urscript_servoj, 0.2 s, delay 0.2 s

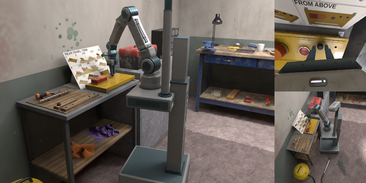R joints 15 23 -14 120 9 38 -33, 438 -190 915, 0 0 -100, -3 -100 0, 31. Torso joints 504. Base. Camera -361 1606 1433, 29 -90 -33, -95 -31 0
servoj([0.2634, 0.3990, -0.2393, 2.0922, 0.1501, 0.6696, -0.5691])
rq_move(184)
set_torso([0.504])
set_base([0.000, 0.000, 0.0000])

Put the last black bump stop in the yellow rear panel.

servoj([0.2096, 0.3196, -0.2498, 2.0828, 0.1144, 0.7545, -0.4978])
set_base([0.000, 0.000, -0.0002])
